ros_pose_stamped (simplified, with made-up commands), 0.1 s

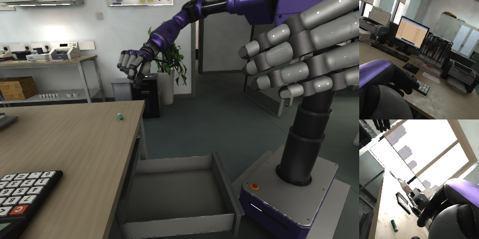R 734 -625 910, 60 24 -76, 54 58 61, 13, tips 30 54 196, 30 110 198, 11 76 130, -17 70 116, -37 69 104. L 729 31 1095, 6 -87 -49, -100 -3 -7, 168, tips 26 18 216, 37 -182 218, 7 -183 219, -22 -184 213, -49 -181 180. Camera 1131 188 1141, -59 -68 -44, -75 66 -3
right_pose: {position: {x: 0.7339, y: -0.6246, z: 0.9097}, orientation: {x: 0.387, y: 0.855, z: 0.248, w: 0.241}}
right_gripper: {position: 0.0127}
right_thumb: {thumb_x: 0.0296, thumb_y: 0.0544, thumb_z: 0.1956}
right_index: {index_x: 0.0299, index_y: 0.1103, index_z: 0.1983}
right_middle: {middle_x: 0.0111, middle_y: 0.0762, middle_z: 0.1298}
right_ring: {ring_x: -0.0173, ring_y: 0.0702, ring_z: 0.1158}
right_little: {little_x: -0.0375, little_y: 0.0685, little_z: 0.1045}
left_pose: {position: {x: 0.7290, y: 0.0310, z: 1.0954}, orientation: {x: 0.606, y: -0.615, z: 0.382, w: 0.329}}
left_gripper: {position: 0.1680}
left_thumb: {thumb_x: 0.0262, thumb_y: 0.0185, thumb_z: 0.2162}
left_index: {index_x: 0.0369, index_y: -0.1823, index_z: 0.2183}
left_middle: {middle_x: 0.0070, middle_y: -0.1829, middle_z: 0.2193}
left_ring: {ring_x: -0.0219, ring_y: -0.1839, ring_z: 0.2128}
left_little: {little_x: -0.0491, little_y: -0.1807, little_z: 0.1800}

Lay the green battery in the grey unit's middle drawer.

right_pose: {position: {x: 0.7416, y: -0.6215, z: 0.9024}, orientation: {x: 0.452, y: 0.819, z: 0.277, w: 0.219}}
right_gripper: {position: 0.0125}
right_thumb: {thumb_x: 0.0295, thumb_y: 0.0543, thumb_z: 0.1956}
right_index: {index_x: 0.0298, index_y: 0.1099, index_z: 0.1982}
right_middle: {middle_x: 0.0109, middle_y: 0.0763, middle_z: 0.1297}
right_ring: {ring_x: -0.0174, ring_y: 0.0704, ring_z: 0.1150}
right_little: {little_x: -0.0365, little_y: 0.0685, little_z: 0.1046}
left_pose: {position: {x: 0.7292, y: 0.0307, z: 1.0953}, orientation: {x: 0.606, y: -0.615, z: 0.383, w: 0.329}}
